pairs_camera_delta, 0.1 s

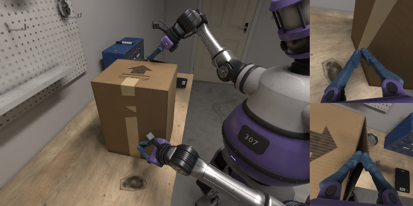R -18 -204 745, -69 51 52, 21 -54 81, 0. L -50 173 659, -65 2 76, 41 -83 37, 0. Camera 649, 0 -82 -57

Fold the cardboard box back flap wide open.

R: position x=-2 y=+14 z=+14 rotation rx=+0.3 ry=+0.0 rz=+0.3 | L: position x=+30 y=+39 z=+20 rotation rx=-0.8 ry=+1.9 rz=+0.3 grip=+1
